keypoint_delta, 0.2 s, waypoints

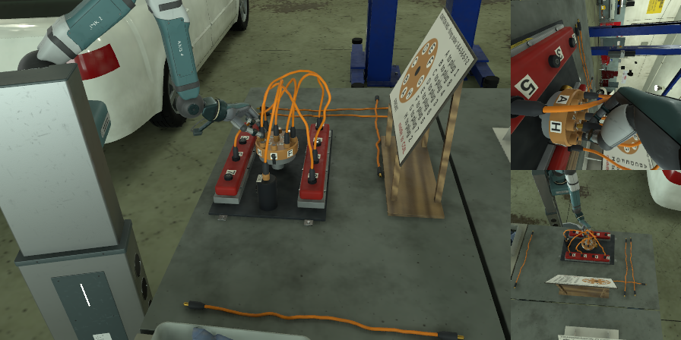R -31 657 1216, 71 67 -24, 45 -16 88, 3, tips 12 33 123, 17 57 125, 7 45 63. Base. Camera 1660, -4 55 84, 100 7 0

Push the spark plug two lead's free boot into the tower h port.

R499508501504498503500500495t507532486i506468483m500500500 B500500500
